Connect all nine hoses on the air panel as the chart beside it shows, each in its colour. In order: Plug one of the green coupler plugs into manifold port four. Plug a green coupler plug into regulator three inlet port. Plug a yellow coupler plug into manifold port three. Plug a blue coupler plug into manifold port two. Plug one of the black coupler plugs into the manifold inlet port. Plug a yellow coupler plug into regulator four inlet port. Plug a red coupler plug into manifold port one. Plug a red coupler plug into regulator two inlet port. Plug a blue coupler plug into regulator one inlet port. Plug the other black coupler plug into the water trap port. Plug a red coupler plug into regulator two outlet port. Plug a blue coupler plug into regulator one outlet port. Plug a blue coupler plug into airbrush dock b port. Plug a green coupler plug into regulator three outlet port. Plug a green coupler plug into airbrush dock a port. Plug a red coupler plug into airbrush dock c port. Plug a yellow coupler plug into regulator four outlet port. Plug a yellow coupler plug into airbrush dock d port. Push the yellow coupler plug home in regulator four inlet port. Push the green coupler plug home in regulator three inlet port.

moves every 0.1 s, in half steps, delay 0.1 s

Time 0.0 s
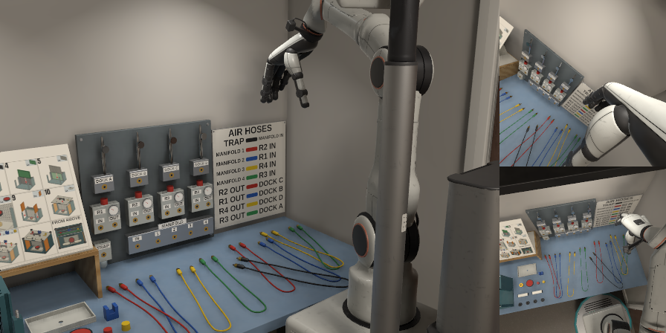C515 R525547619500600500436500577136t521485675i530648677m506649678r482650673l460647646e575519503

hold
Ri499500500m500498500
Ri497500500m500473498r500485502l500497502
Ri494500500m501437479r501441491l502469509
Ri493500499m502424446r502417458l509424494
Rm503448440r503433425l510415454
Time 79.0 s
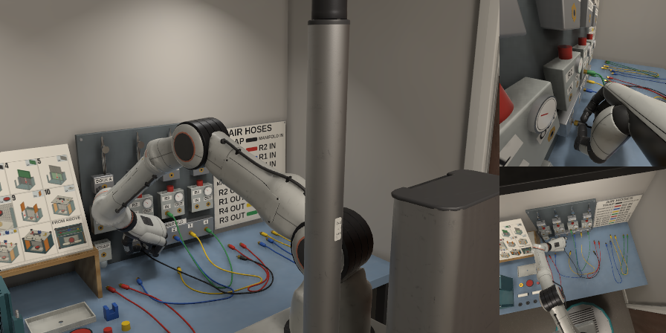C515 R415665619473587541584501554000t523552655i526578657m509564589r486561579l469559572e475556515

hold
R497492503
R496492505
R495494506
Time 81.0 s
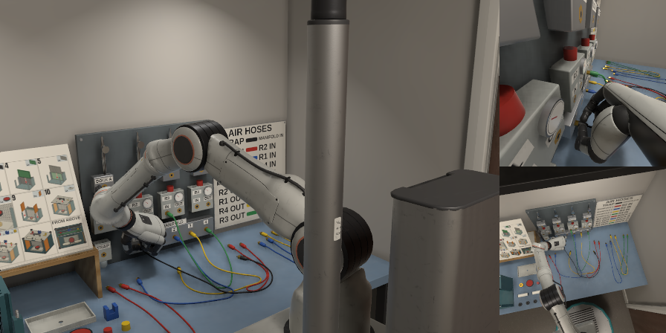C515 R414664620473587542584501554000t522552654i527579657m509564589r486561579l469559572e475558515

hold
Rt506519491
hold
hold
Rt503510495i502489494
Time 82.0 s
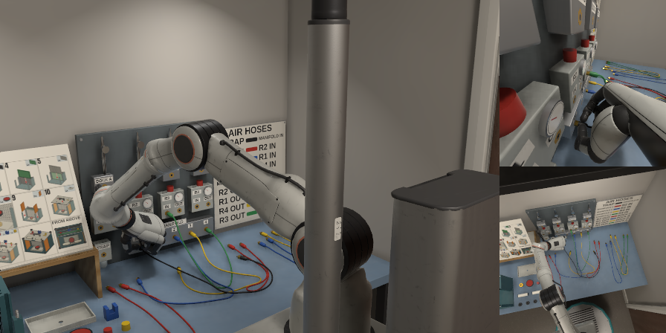C515 R414664620473587542584501554000t523551655i527581658m509564589r486561579l469559572e475557515

Rt500492500i498509499m500498506r500498505l501498504
Rt501495500m500497510l500498504
Ri499505499m500497511r500497509l501497508
Rm499500509r500499506l500499505
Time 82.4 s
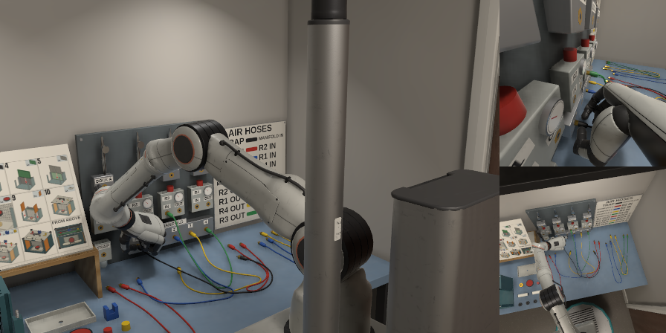C515 R414664620473587542584501554009t523545655i525589657m509561597r486559584l469557576e475557515

Rt501500500m499501506r500500505l500500504
Rr500500503l500500502
R507496494m500500502r500500503l501500502
R513492486l501500502
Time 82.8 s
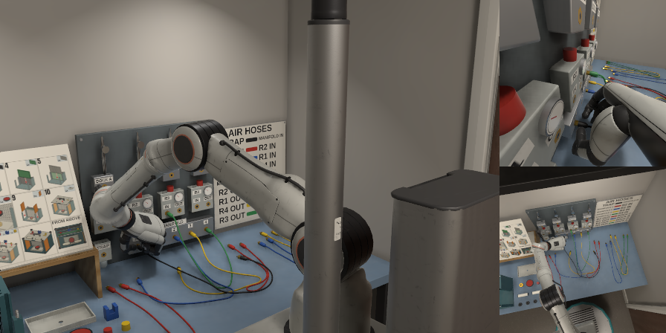C515 R414664620473587542584501554010t524544655i525590657m509562604r486558591l469556582e475557515

R521484479r500499502l501500502
R528480471
R541476468500502500500l500499501
R557472471500504500500
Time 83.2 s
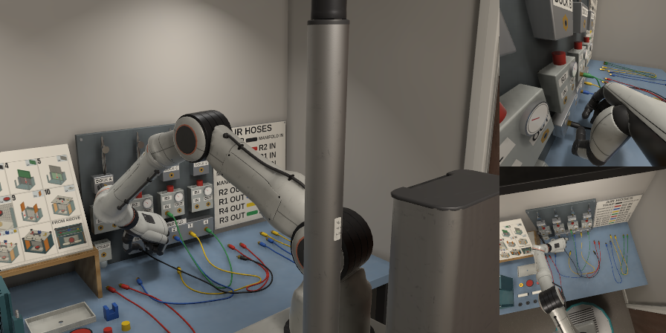C515 R417661616472587542584501554010t524544655i525590657m509561605r486557593l470556584e477551512

R570478472500516500500
R573494469502532501500
R567508469504544500500
R560512470506548501500
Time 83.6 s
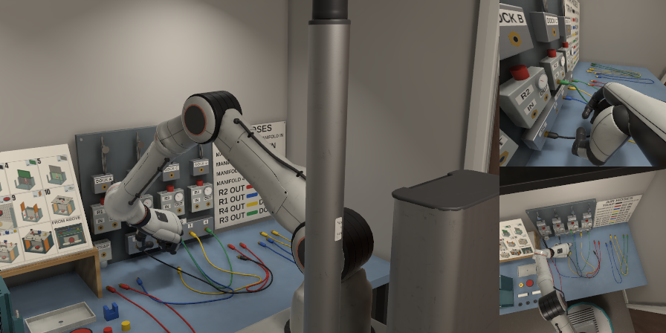C515 R433658608479585548592501539010t524544655i525590657m509561605r486557594l469555584e481542509

R550516472504542500500
R544522476503538499500
R534532482503532499500
R520540489503526499500
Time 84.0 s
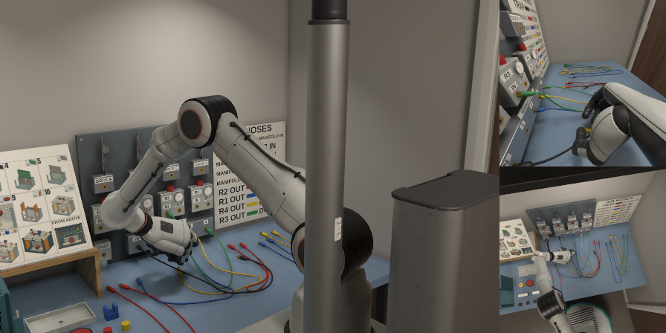C515 R444662602494583556600501510010t524544655i525590657m509561605r486557594l469555584e478546510

R509538495503518499500
R503530499
R503518499
hold
